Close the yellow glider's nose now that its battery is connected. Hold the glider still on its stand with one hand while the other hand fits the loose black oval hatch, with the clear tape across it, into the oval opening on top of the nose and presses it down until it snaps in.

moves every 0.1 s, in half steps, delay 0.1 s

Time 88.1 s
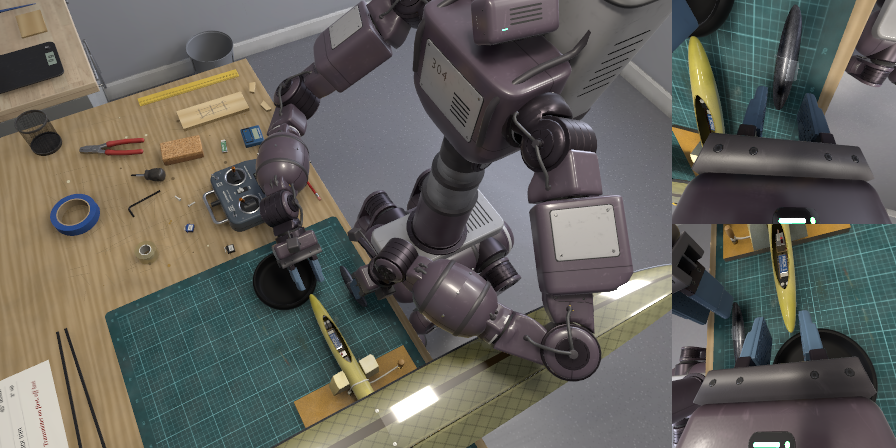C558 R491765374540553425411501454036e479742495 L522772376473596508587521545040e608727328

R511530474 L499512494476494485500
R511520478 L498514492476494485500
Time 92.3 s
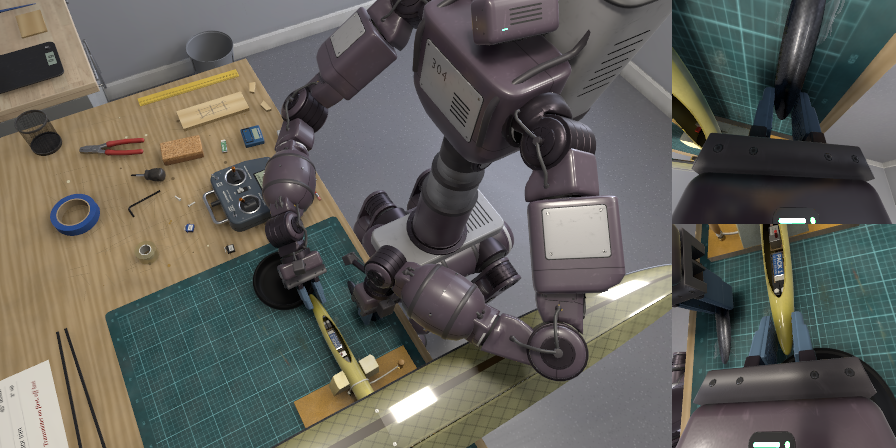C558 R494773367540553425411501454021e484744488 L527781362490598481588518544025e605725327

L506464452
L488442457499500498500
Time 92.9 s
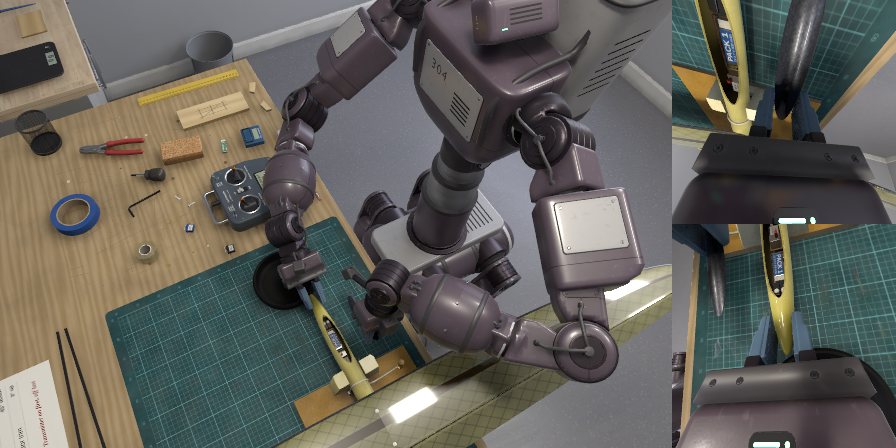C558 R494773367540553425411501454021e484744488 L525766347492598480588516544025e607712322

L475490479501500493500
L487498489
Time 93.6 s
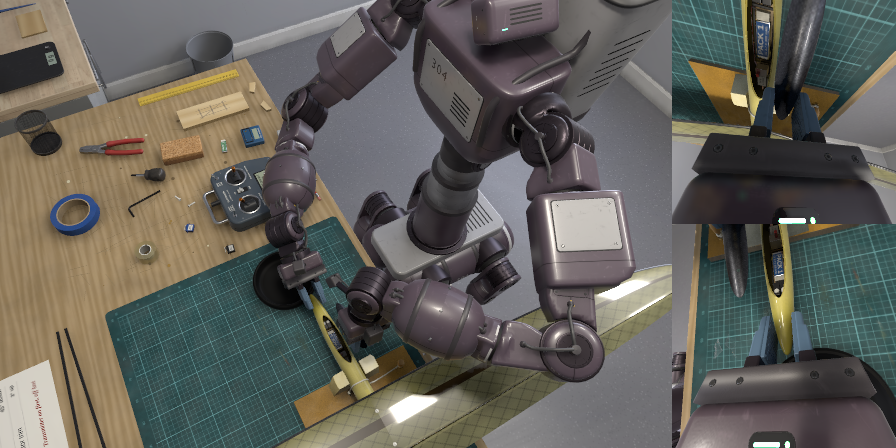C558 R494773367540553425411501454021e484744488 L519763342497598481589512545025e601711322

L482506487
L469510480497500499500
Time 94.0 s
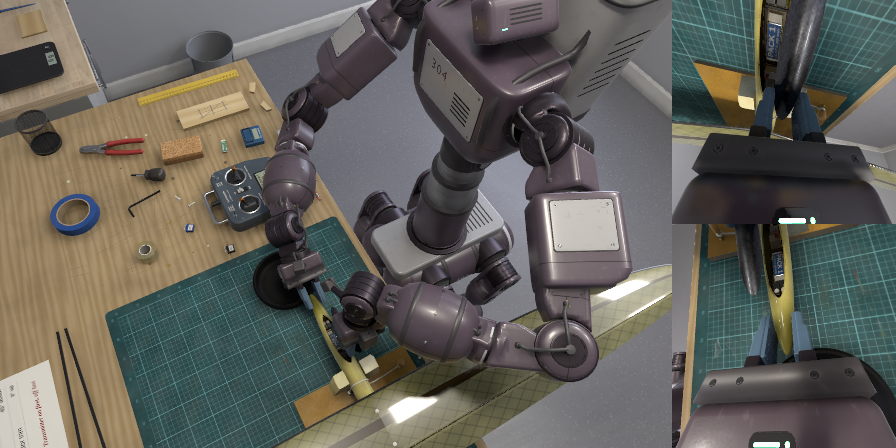C558 R494773367540553425411501454021e484744488 L515764339497598480589511545025e599712323

L485518490
L495516496
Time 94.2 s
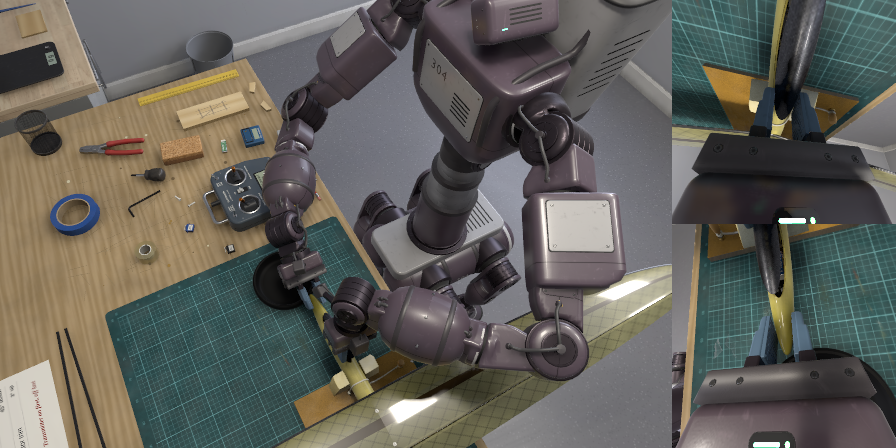C558 R494773367540553425411501454021e484744488 L512766337498598479589511545025e596713323

L499514498
L500508500
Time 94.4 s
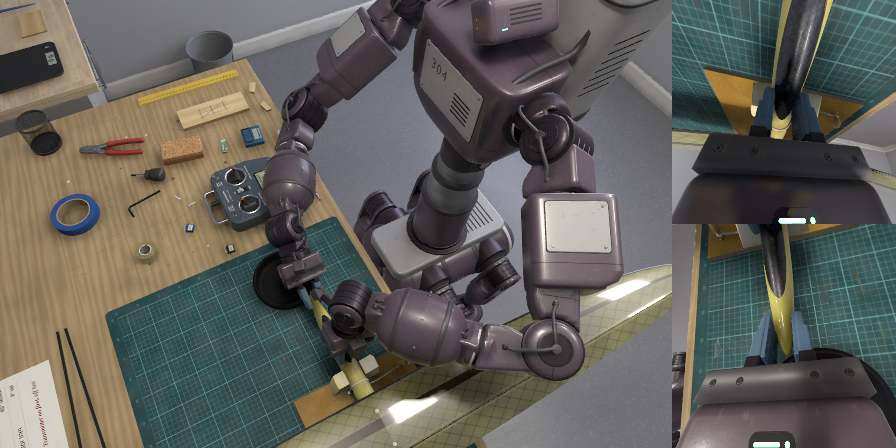C558 R494773367540553425411501454021e484744488 L511768336498598479589512545025e595714324

hold
hold
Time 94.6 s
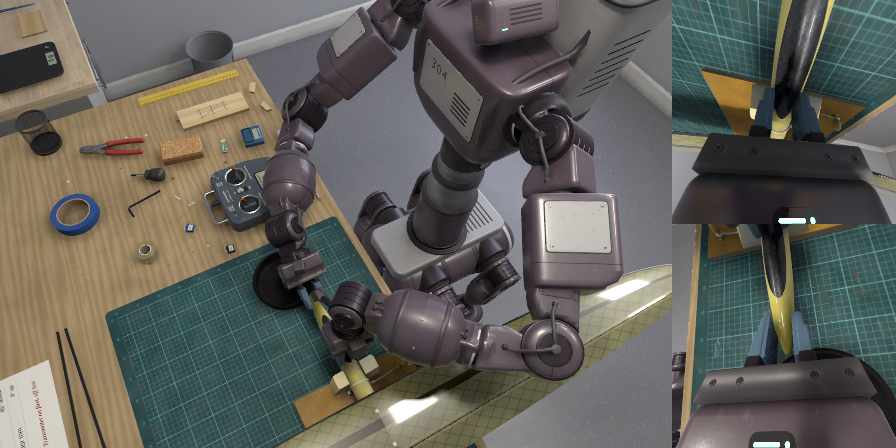C558 R494773367540553425411501454021e484744488 L511769336498598479589512544025e595714324

L500500500503498501500
L502498499504498503500
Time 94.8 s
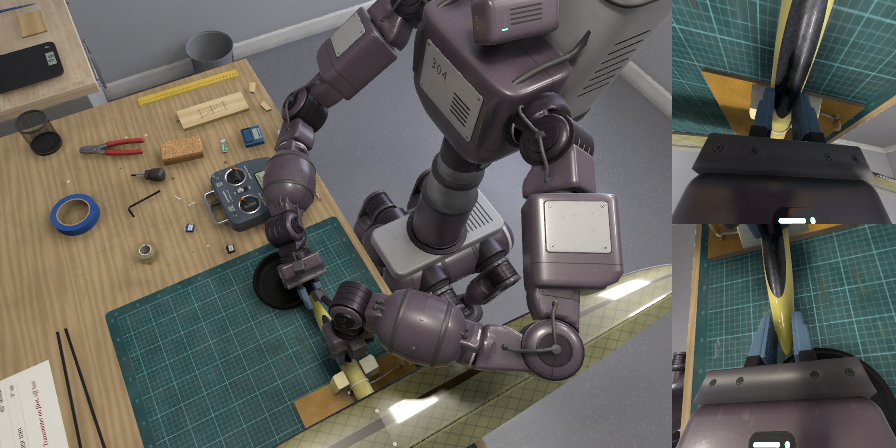C558 R494773367540553425411501454021e484744488 L512769336498598479589512545025e595714324

L502504499504500503500
L500510500
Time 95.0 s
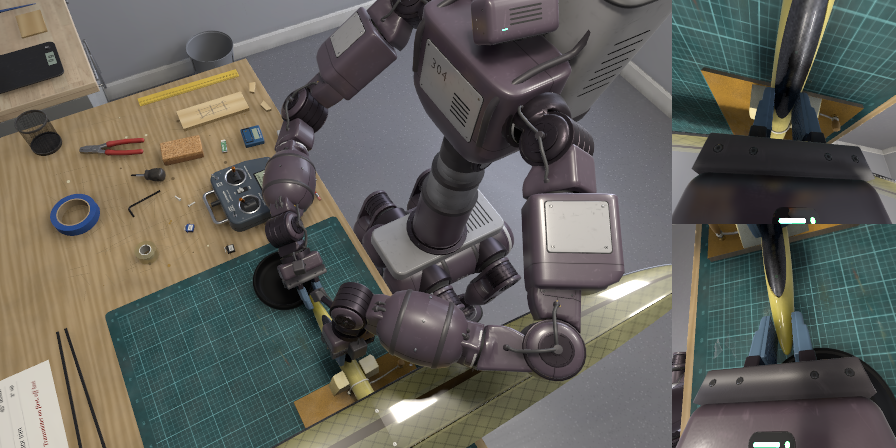C558 R494773367540553425411501454021e484744488 L512769336497598480588512545025e596714324

L500508500
hold
hold
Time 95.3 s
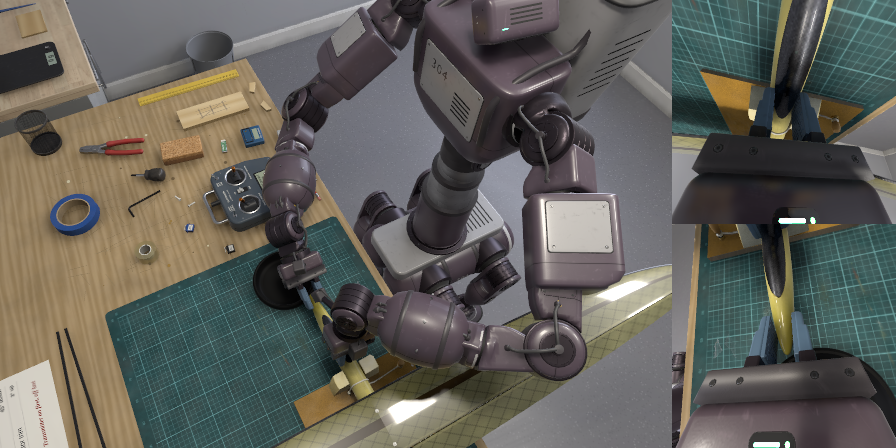C558 R494773367540553425411501454021e484744488 L512769336496598481588512545025e596715324

hold
hold
L500500500
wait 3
L500500500500500500510
L500500500500500500509
hold
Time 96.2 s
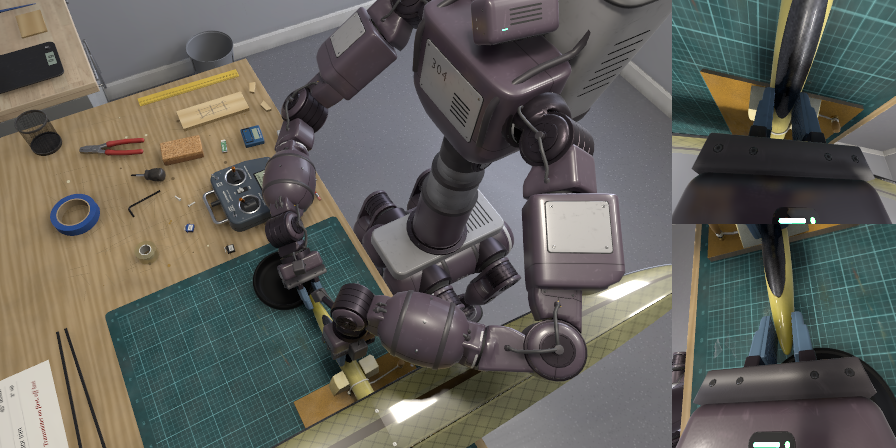C558 R494773367540553425411501454021e484744488 L512769336496598481588512545025e596715324

hold
hold
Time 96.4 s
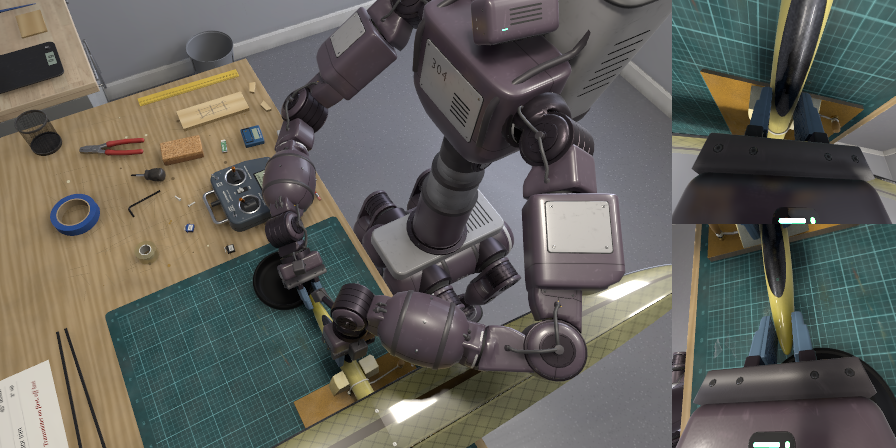C558 R494773367540553425411501454021e484744488 L512769336496598481588512545035e596714324

hold
L500498500
L500494500
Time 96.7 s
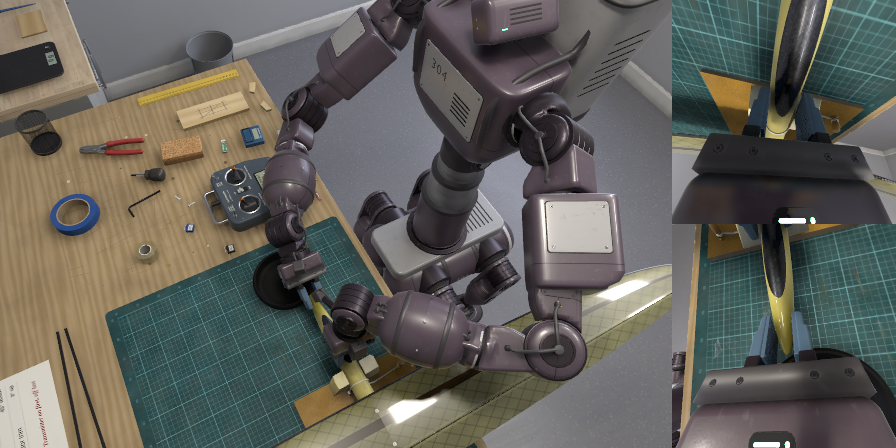C558 R494773367540553425411501454021e484744488 L512769336496598481588512545034e596714324

L499488503
L495486512499498498500
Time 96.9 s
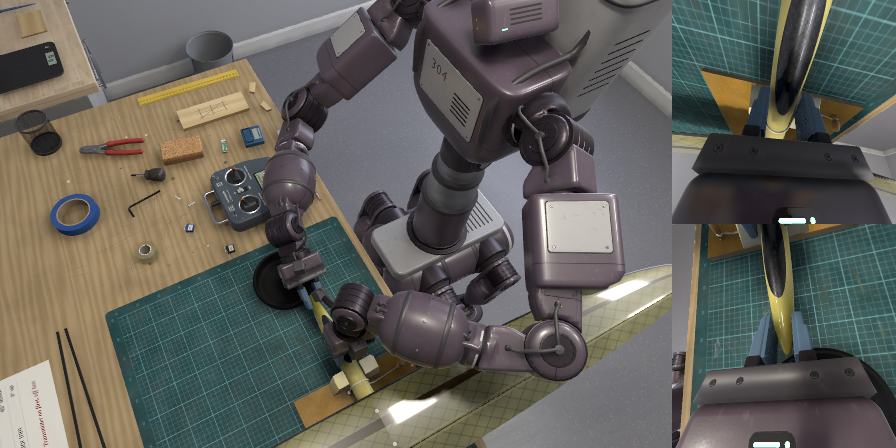C558 R494773367540553425411501454021e484744488 L512768336496598481588512545034e596714324

L493488517499496498480
L493496517
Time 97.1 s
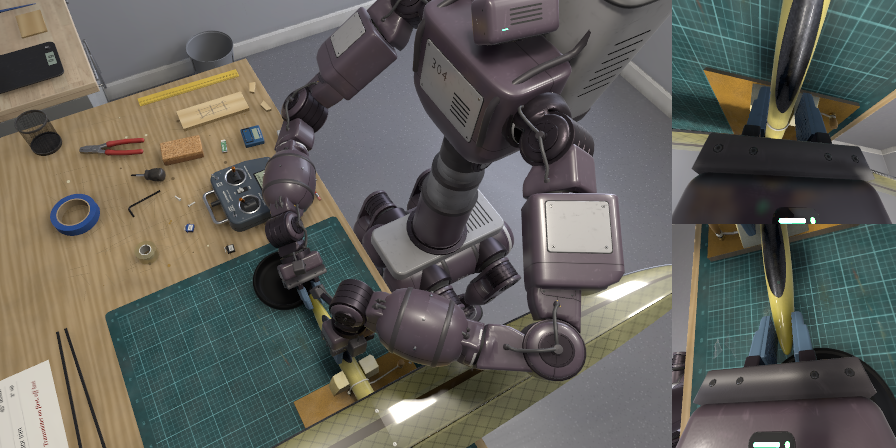C558 R494773367540553425411501454021e484744488 L511767338497598481588512546034e596714324

L497502511
hold
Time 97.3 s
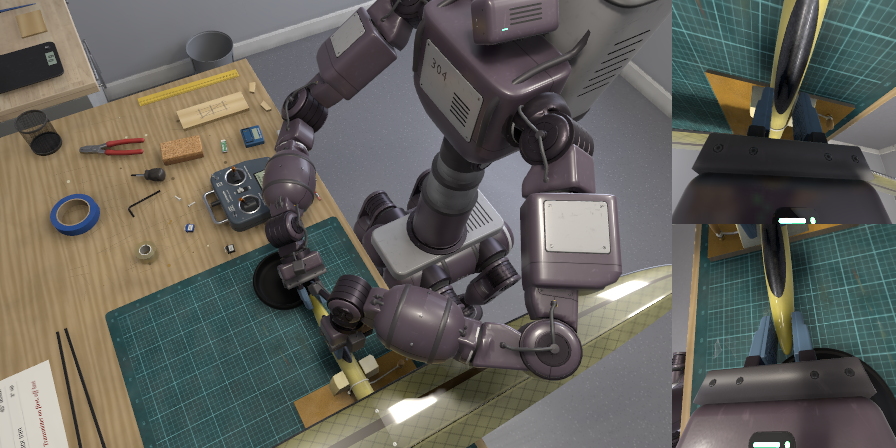C558 R494773367540553425411501454021e484744488 L511766339497598481588512547020e594714324

hold
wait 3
L500504500
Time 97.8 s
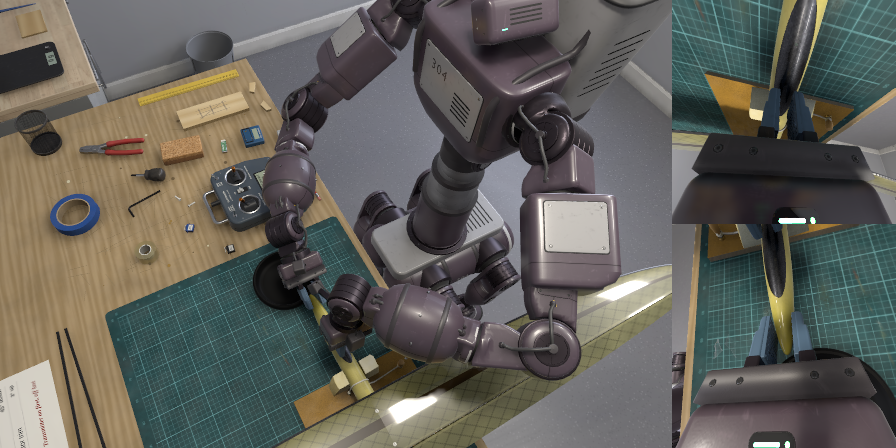C558 R494773367540553425411501454021e484744488 L510767340497598481588512547014e594714324

L500510500500502500500
L500512500
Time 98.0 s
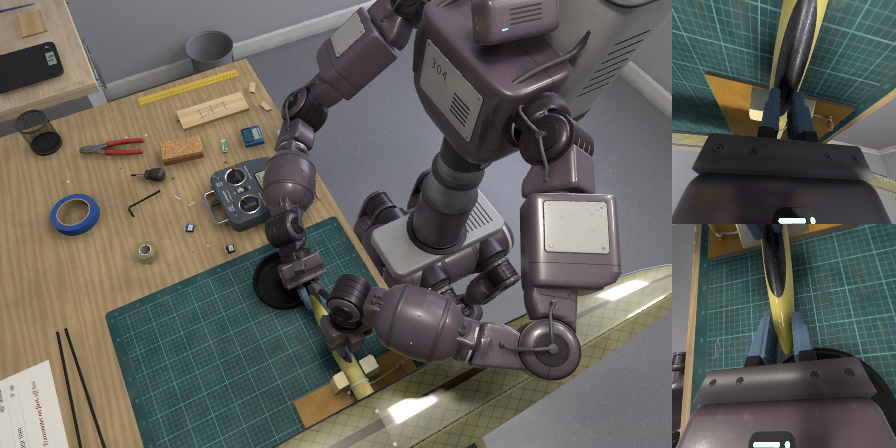C558 R494773367540553425411501454021e484744488 L510767340497598481588512547014e594715324

L500510500
L500508500
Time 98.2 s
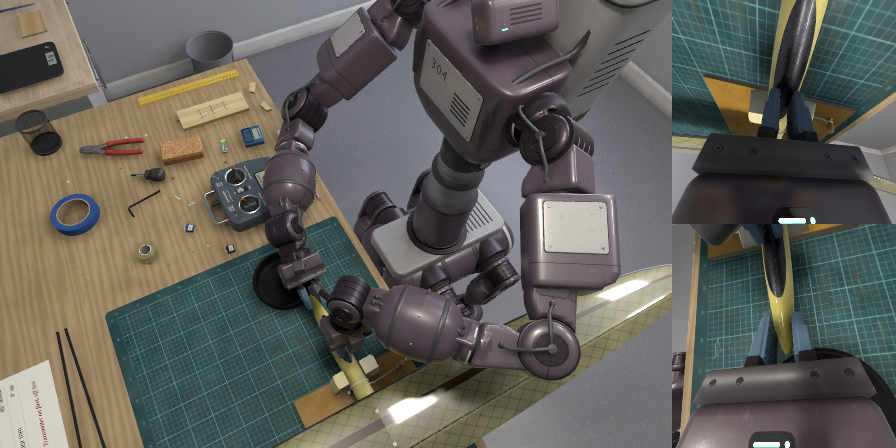C558 R494773367540553425411501454021e484744488 L510768340497598481588512546013e594715324

L500508500
L500508500
hold
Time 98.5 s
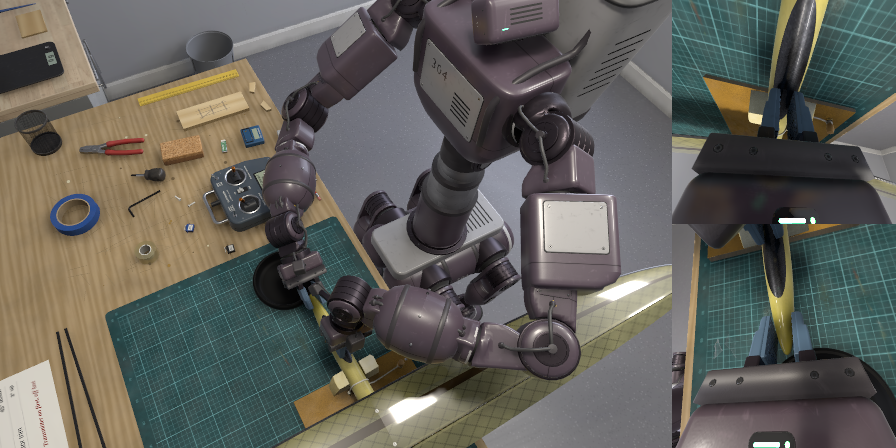C558 R494773367540553425411501454021e484744488 L510769340497598481588512546013e594715324

hold
R500500500500500500521 L501498497
L503484496500500500503
L508462498499500503500
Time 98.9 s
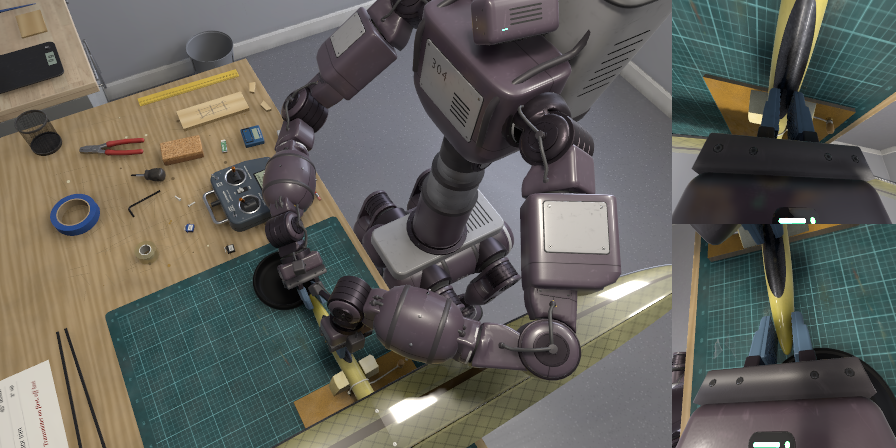C558 R494773367540553425411501454021e484744488 L511768339497598481588512546014e594715324

R498498501 L518448504497500506513
R495494507 L533444512491498514500
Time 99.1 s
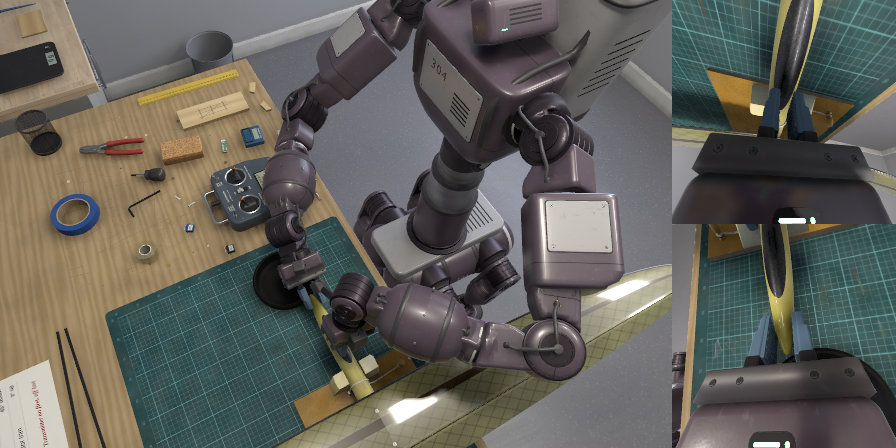C558 R494773367540553425411501454029e484744488 L512763339495598480588513546014e595713323

R492490515 L544444519490500519521
R487482527 L551446523489500522500
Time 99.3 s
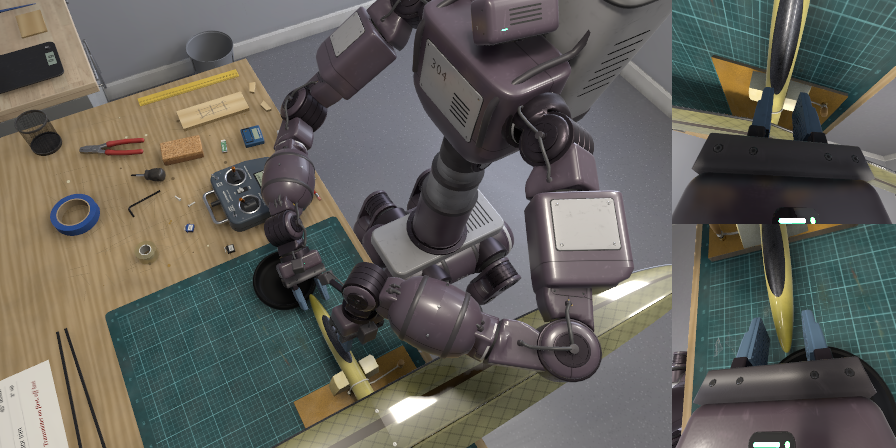C558 R493772368540553425411501454042e483744488 L516757341490597477587520546033e600710322

R483472536 L547450525489500522504
R479462541 L535464520492500515500
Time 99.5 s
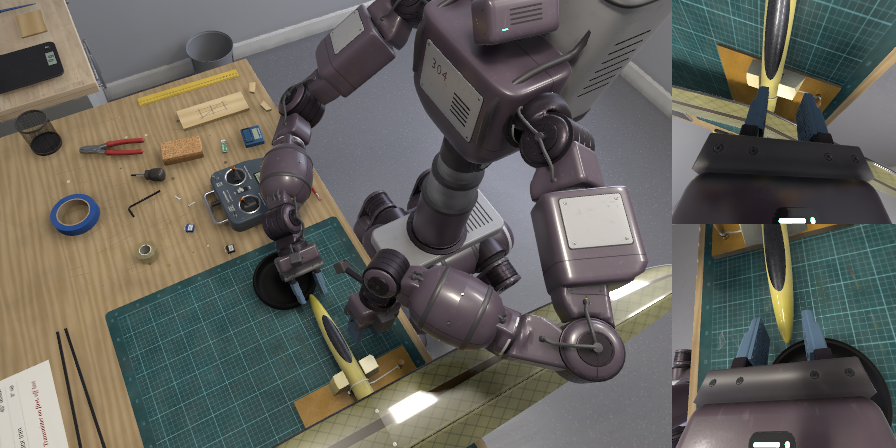C558 R491769371540553425411501454042e482743491 L521751344481594473585529544041e606706321

R478452544 L522478511496500509500
R477448542 L509490504
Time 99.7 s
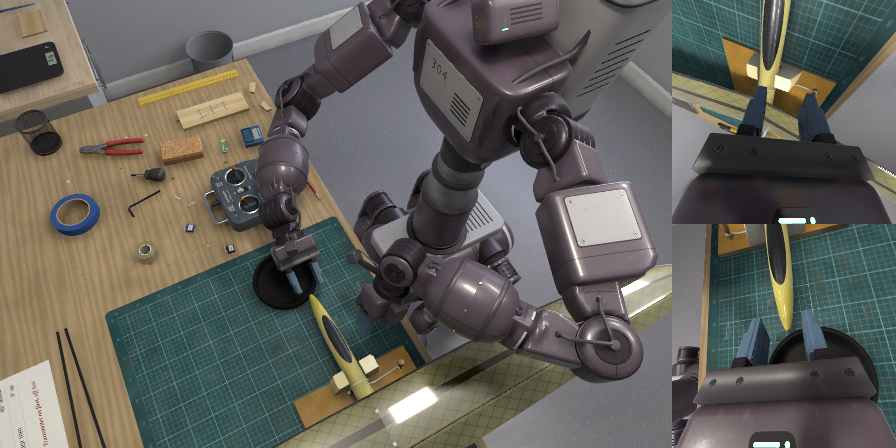C558 R489765376540553425411501454042e479742496 L525747346477593470583535543041e612702320

R478450539
R484464529
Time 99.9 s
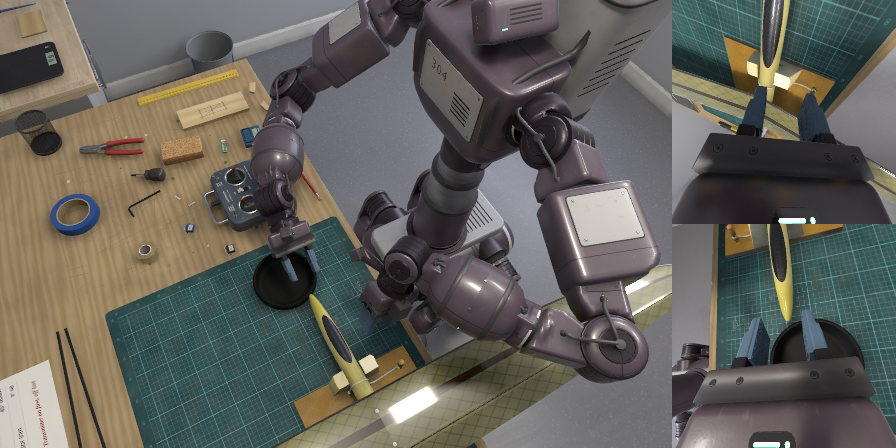C558 R487759380540553425411501454042e476740500 L525747346475592470583536543041e613701320

R491478516
R497488506
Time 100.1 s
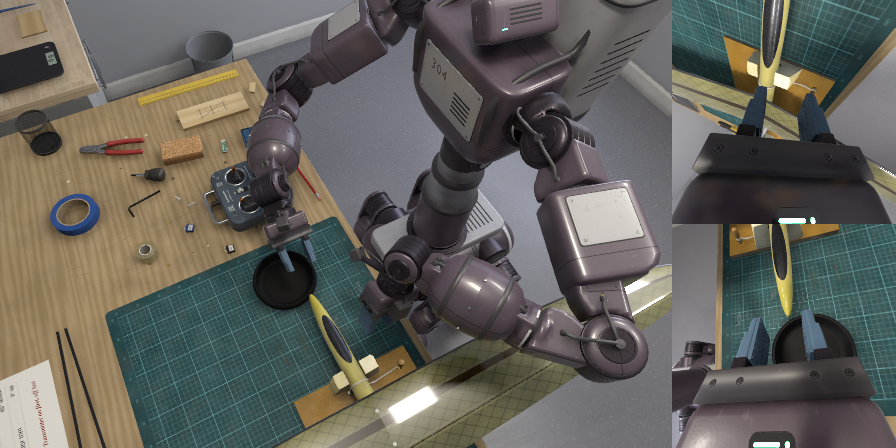C558 R485756383540553425411501454042e474738504 L525747346476592470583536543041e613701320

hold
R500500500
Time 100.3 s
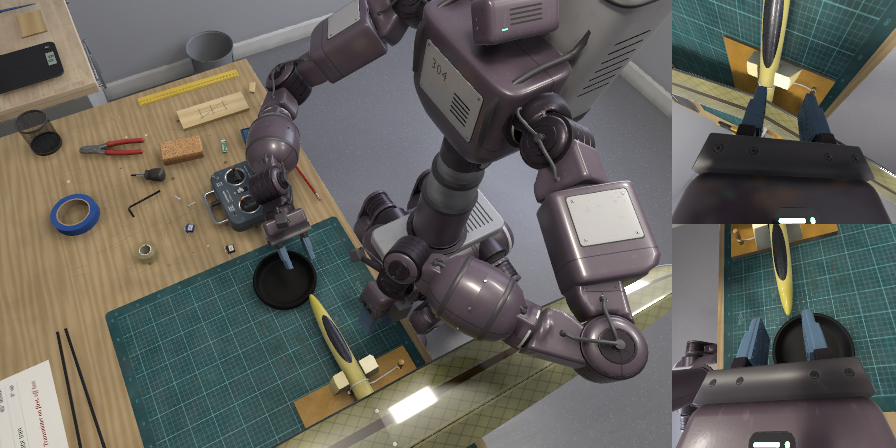C558 R485755384540553425411501454042e473737505 L525747346476592470583536543041e613701320

hold
hold
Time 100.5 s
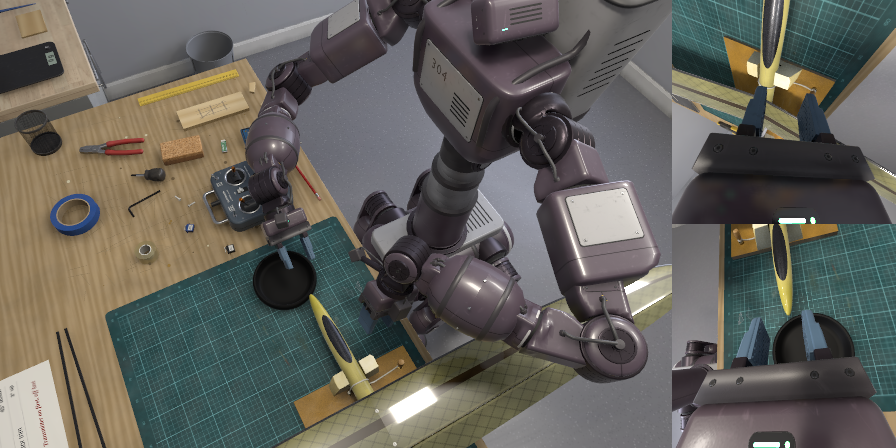C558 R485755384540553425411501454042e473737505 L525747346476592470583536543041e613701320

hold
hold
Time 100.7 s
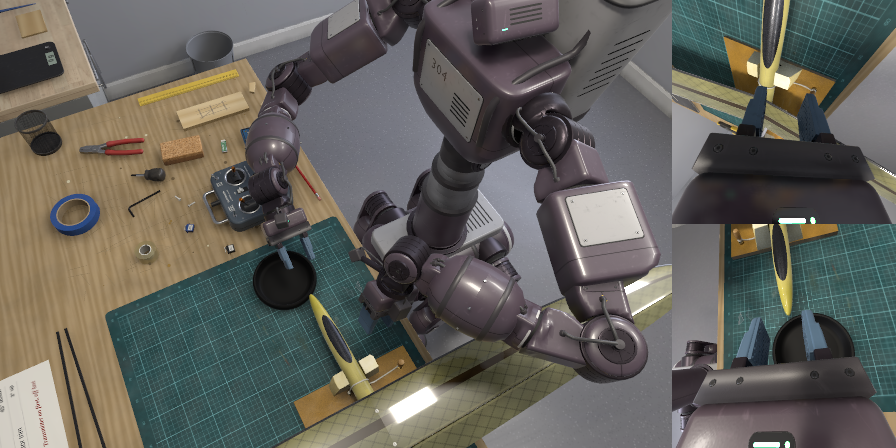C558 R485755384540553425411501454042e473737505 L525747346476592470583536543041e613701320

hold
hold
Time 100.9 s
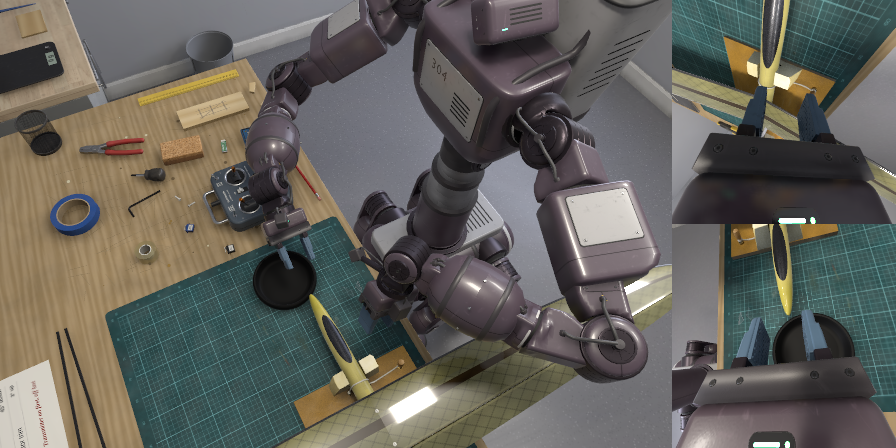C558 R485755384540553425411501454042e473737505 L525747346476592470583536543041e613701320

hold
hold
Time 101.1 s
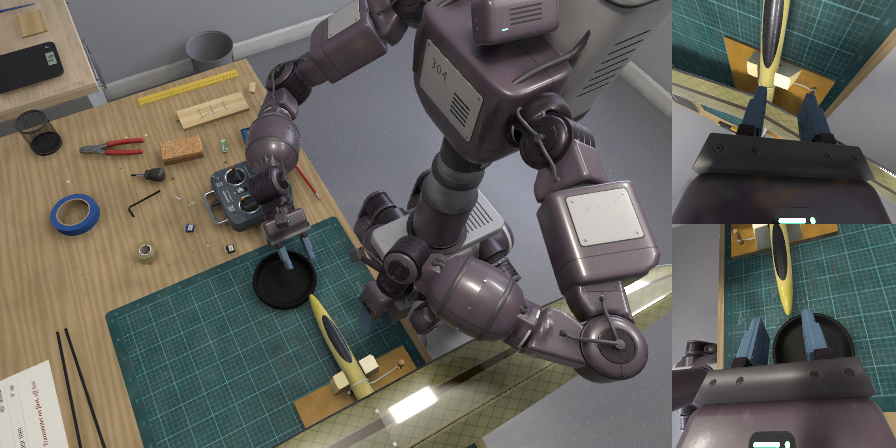C558 R485755384540553425411501454042e473737505 L525747346476592470583536543041e613701320

done
